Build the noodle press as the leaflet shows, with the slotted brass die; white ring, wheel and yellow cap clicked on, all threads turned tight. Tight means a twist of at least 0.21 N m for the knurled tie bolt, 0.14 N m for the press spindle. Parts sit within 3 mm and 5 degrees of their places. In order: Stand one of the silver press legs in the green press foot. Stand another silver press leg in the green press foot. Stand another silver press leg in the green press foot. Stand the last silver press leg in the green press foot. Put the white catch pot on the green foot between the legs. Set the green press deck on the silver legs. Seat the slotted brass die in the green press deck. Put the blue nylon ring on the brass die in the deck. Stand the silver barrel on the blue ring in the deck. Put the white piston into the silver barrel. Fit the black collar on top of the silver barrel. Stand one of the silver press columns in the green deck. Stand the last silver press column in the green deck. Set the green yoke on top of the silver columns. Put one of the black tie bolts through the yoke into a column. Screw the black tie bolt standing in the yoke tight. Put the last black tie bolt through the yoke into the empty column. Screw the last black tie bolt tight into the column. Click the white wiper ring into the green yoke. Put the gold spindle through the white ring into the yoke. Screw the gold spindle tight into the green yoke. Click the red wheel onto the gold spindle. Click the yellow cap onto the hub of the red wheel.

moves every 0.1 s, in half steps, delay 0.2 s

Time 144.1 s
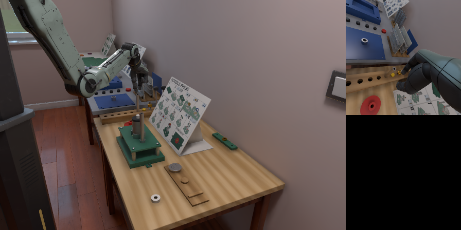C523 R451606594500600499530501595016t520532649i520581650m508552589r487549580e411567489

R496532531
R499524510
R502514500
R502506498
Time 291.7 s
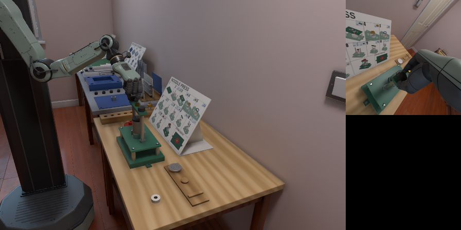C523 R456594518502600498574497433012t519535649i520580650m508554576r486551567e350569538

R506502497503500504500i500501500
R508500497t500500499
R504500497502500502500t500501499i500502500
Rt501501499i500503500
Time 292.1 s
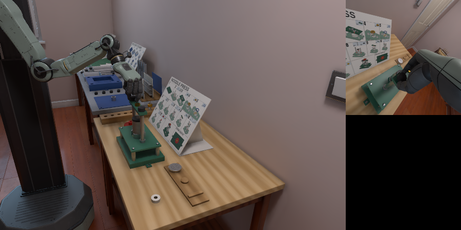C523 R457594518500600499574499433016t518532649i520580650m508554576r486551567e351569537

Rt501500500i500505500
Ri499505500
R502500500t501501500i499501501m500499514r500497513
Ri500498501
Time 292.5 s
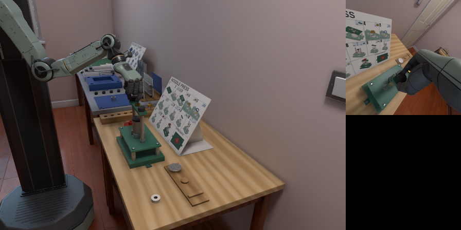C523 R457594518500600500574500433019t518530649i520583650m508554576r486551567e352568537

Ri500496500
Ri501494500
Ri501494500
Ri501494500
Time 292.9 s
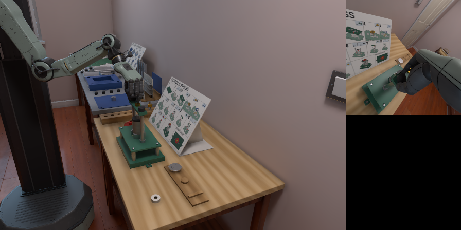C523 R457593518500600500574500433018t519530649i520582650m508553589r486548580e352568537

Ri501493500
Ri500494500
Rt501505499i500496499r500500499
Rt501511498i501491497m500500497r500500497
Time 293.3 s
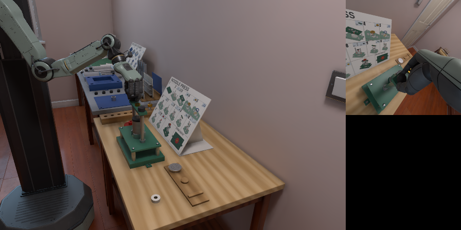C523 R457593518500600500574500433016t519529649i521577651m508553590r486548580e352568537

Rt502516496i502487495m500499496r500500496
Ri502486495m500500496r500500496
Rt501516496m500500496r500500497
Ri502485496m500500496r500500497
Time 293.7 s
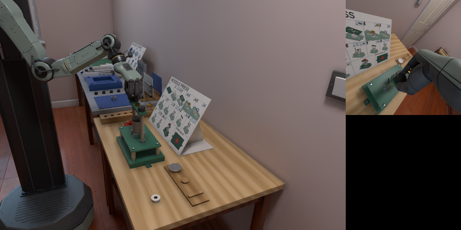C523 R457594518500600500574500433014t519531649i521576650m508552586r486548576e352568537

Rm500500496r500500497
Rm500500496r500501497
Rm500500496r500501497
hold
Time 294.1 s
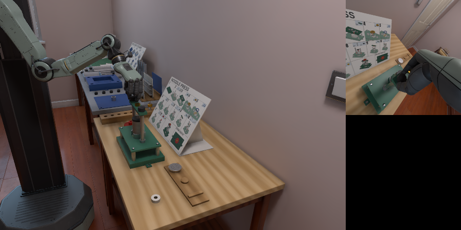C523 R457594518500600500574500433014t519531649i521576650m508553581r486549572e352568537

Rm500500497r500501497
hold
Rm500501498r500501498
hold
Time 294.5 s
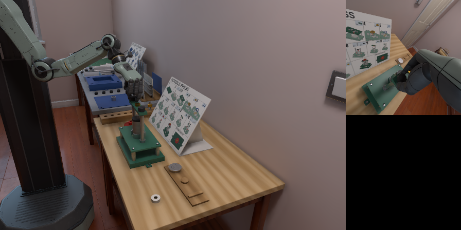C523 R457594518500600500574500433014t519531649i521575650m508553577r486550568e352568537

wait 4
Rt501507498i501493498m500500501r500500501
Rt500496500i500504500m500500503r500499502
Rt498496500i502505500m500500504r500499503
Rt491498500i508502500r500499503
Rt485503500i514497500m500500502r500500503
Rt483509500i516492500m500500502
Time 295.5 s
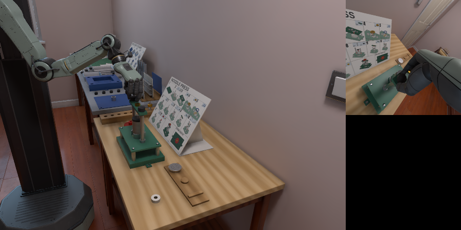C523 R457594518500600500574500433019t518528648i522579650m508554579r486550570e352568537

Rt489510500i511491500r500500502
Rt499511500i502490499m500500502
Rt508513499i494487497
Rt512514499i491486496r500500501
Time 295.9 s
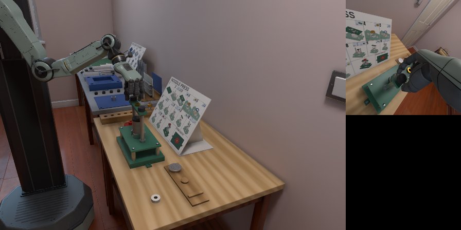C523 R457594518499600500574500433007t499536649i540570650m508554582r486550573e352568537

Rt513508500i492489497m500500501
Rt513507500i493490496
Rt513508499i493490495
Rt514509498i493489495
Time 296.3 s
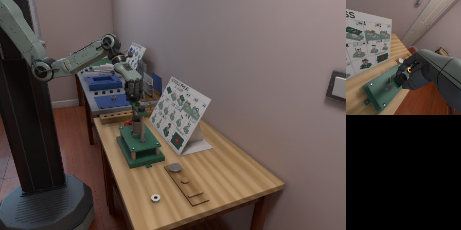C523 R457594518500600500574500433004t504538649i536569651m508554583r486550574e352568537

Rt514510497i492489495r500500501
Rt516511497i492489495m500500501
Rt516513497i492488495
Rt517514497i493487495
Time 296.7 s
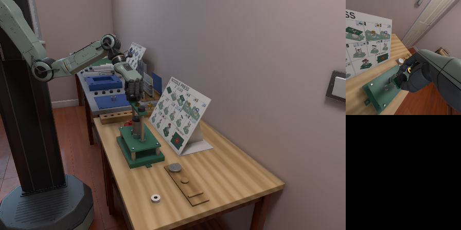C523 R457594518500600500574500433009t505534648i531572651m508554583r486550575e352568537

Rt512515496i496487495
Rt502511497i499492497
Rt498500499i499503500
Rt496491500i498512501
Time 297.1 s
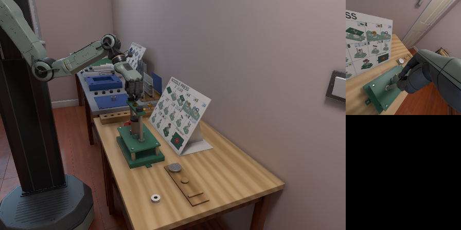C523 R457594519500600500574500433005t522536648i523567649m508554584r486550575e352568537

Rt496490500i498513502
hold
Rt499497500
hold
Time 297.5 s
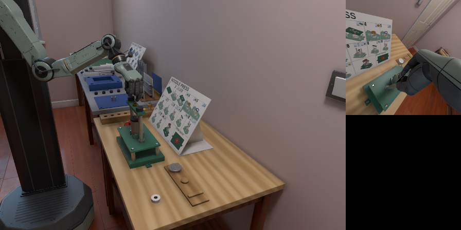C523 R457594518500600500574500433019t519528648i521579650m508554584r486550575e352568537

hold
Rt500501500m500500501r500500501
Rt501502501i499503500m500500503r500499504
Rt501503501i498503500r500499504
Rt501502500i498503499m499500502r500499503
Rm499500502
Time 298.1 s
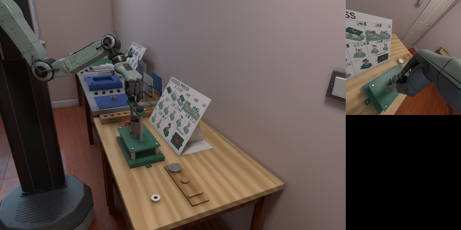C523 R457594518500600500574500433021t519527649i521582650m508554586r486549578e352568537

R496498497i498502500
R495496495m500499501
R495496495500502498500m500499501
R495498495i499499500
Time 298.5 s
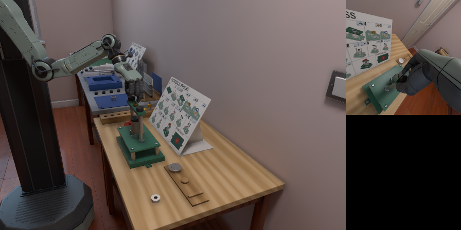C523 R457593518500600500574500433021t519529649i520585650m508553589r487548580e352568537

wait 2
Ri499498499
Ri500495500
Rt500499500i500494500
Rt500500501
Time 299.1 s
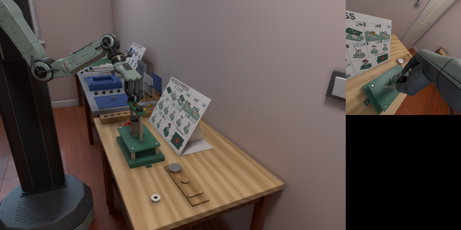C523 R457593518501600500574500433021t519528649i520584650m508553589r487548580e351569537

Rt500501500i501492499
Rt500501500i501491499
hold
Ri500492499
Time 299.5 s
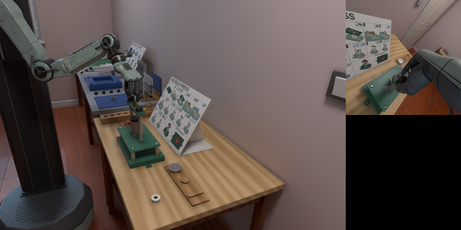C523 R457593518501600500574499433020t520527649i521580651m508553589r487548580e351569537

Ri500492499
Ri500492499
Ri501492499
Ri501492499
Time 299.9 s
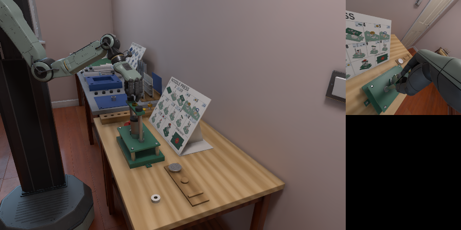C523 R457593517501600500574499433019t520526649i521575651m508553589r487548580e351569537

Ri501492499
Ri500492499
Ri500491499
Ri501491499
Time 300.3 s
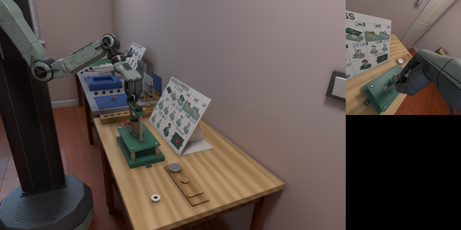C523 R457593518501600500574499433016t520526649i522571651m508553589r487548580e351569537

Rt500507499i501493498
Rt501512498i502489496m500500497r500501497
Rt501517497i502486494m500500496r500500496
Rt501516496i502487494
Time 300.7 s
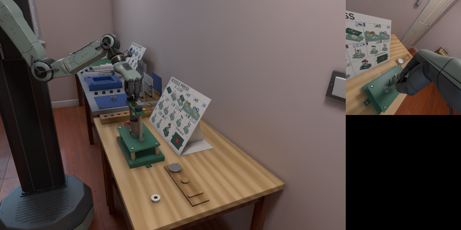C523 R457593518501600500574499433011t520529649i523565651m508553589r486549579e351569537

Rt500515497i501488496m500500496r500500497
Rt500514497m500500496r500500497
Rr500500497
Rm501500496r500501497
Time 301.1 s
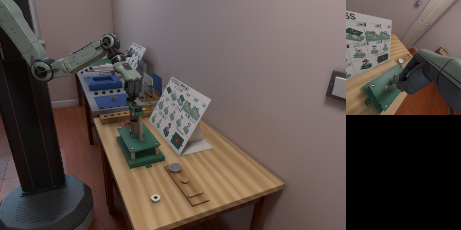C523 R457593518500600500574500433000t521535648i524554647m508553583r486549574e351569537

Rr500501497
Rm500500496r500501497
hold
Rm500501497r500501498
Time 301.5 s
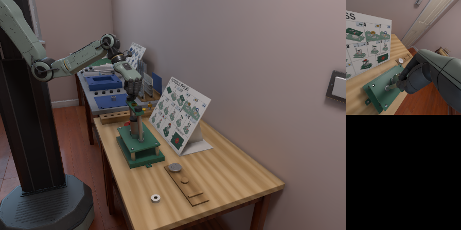C523 R457593518500600500574500433000t521536648i524554647m508553579r486550570e351569537

hold
hold
Rr500501499
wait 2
Rt502512497i502491495m500500501r500500501
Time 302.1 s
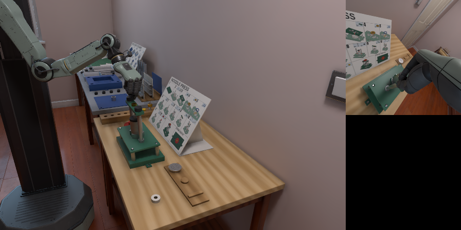C523 R457593518500600500574500432000t521536648i524554647m508554576r486551568e351569537

Rt500499500i501502499m500500502r500499502
Rt499495500i501507501m500500503r500499503
Rt496496500i502507501m500500503r500499503
Rt493498500i505504502m500500503r500500503
Rt491503500i506500501r500500502
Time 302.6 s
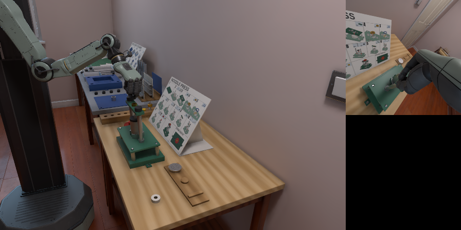C523 R457593518500600500574500432003t521532648i526556646m508554579r486550571e351569537

Rt492505500i505498501m500500502r500500502
Rt497508499i501495499
Rt504513498i495489496m500500502
Rt509518497i491483493r500500501
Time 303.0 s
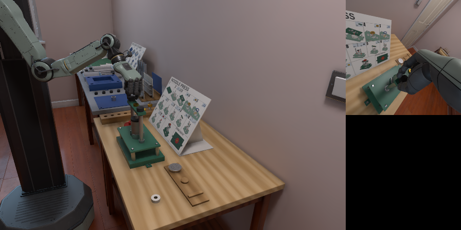C523 R457593518501600500574500432005t514531649i534557648m508554581r486550573e351569537

Rt512515497
Ri493485493
Rt505511497m500500501
Rt504512497
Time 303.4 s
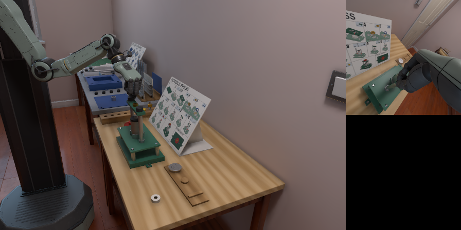C523 R457593518500600500574500433000t523536649i528549646m508554583r486550574e351569537

Rt504513496r500499501
Rt505514495i499491494
Rt505515495
hold
R497500494i501491495
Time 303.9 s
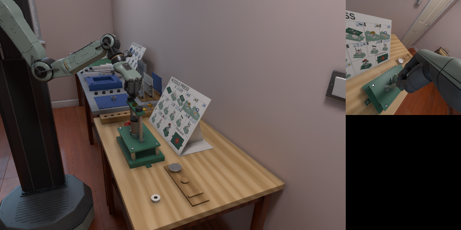C523 R457593518500600500574500433000t523536649i526550646m508554584r486549575e351569537

Rt500499500i499505502
Rt500496500i498508502
Rt501495500i499509501
Rt499496500
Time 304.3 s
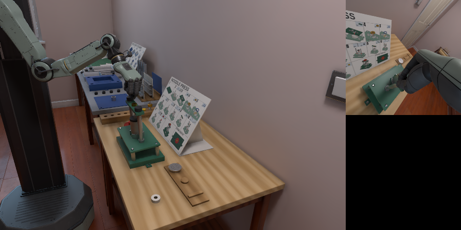C523 R457593518500600500574500433000t522535648i524552646m508554584r486549575e351569537

Rt495498500i503505502
Rt491502500i507501502
Rt491504500i508499501
Rt494506500i504496500
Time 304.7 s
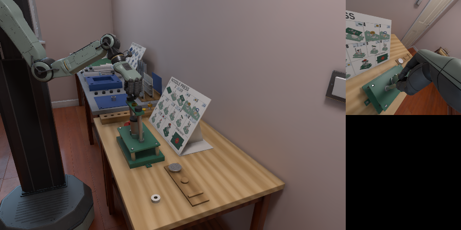C523 R457593518501600500574500433005t519531649i528558647m508554584r486549575e351569537

Rt501511498i498491497
Rt507516497i493486494
Rt510519496i491483492
Rt511514498i492485493
